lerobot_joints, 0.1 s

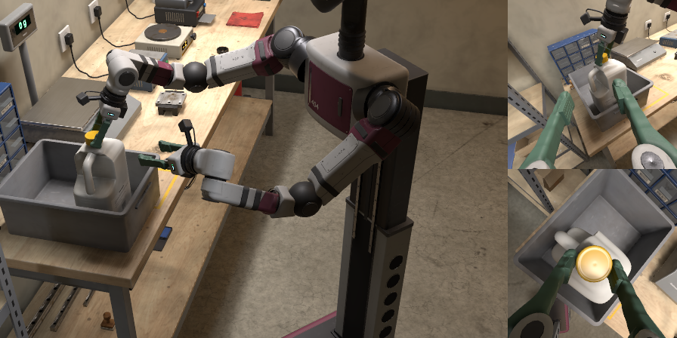R joints 51 43 64 -151 93 12, 620 -374 292, 43 -15 -89, -30 -95 2, 45. L joints 45 -5 75 -122 64 -50, 556 -116 363, 38 -89 -24, -92 -39 0, 58. Torso joints 942. Camera 1081 1220 1340, -42 -69 -59, -85 52 -1
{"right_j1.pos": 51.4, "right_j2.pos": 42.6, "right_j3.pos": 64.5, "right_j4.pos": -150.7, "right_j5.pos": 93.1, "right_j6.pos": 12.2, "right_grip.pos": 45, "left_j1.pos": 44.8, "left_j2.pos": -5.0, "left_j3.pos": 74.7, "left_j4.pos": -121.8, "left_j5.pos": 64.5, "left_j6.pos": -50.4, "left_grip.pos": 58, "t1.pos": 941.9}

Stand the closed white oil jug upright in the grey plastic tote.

{"right_j1.pos": 49.6, "right_j2.pos": 42.3, "right_j3.pos": 66.1, "right_j4.pos": -150.7, "right_j5.pos": 92.5, "right_j6.pos": 12.8, "right_grip.pos": 37, "left_j1.pos": 44.4, "left_j2.pos": -5.0, "left_j3.pos": 75.7, "left_j4.pos": -122.0, "left_j5.pos": 64.8, "left_j6.pos": -50.0, "left_grip.pos": 58, "t1.pos": 942.3}
